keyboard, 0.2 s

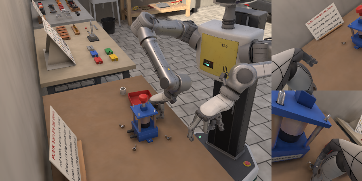R 62 770 1047, 0 100 0, -91 0 42, 0, tips 18 43 122, 20 56 123, 7 49 68, -11 47 60. L 218 612 741, 0 100 0, 93 0 37, 104, tips 9 10 133, 25 -111 135, 7 -113 135, -11 -43 71. Camera 785, -2 51 86, 100 5 0

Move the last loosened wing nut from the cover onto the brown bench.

R> f7 thumb 0 1 0
